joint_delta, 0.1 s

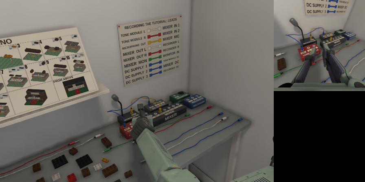R joints -81 104 92 111 34 23 44, 805 39 173, 65 -66 -39, -69 -72 6, 20. Torso joints 579. Base. Camera 226 595 706, 66 -61 -43, -70 -71 -8

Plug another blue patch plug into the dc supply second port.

R545560499436519661535500 B500500500
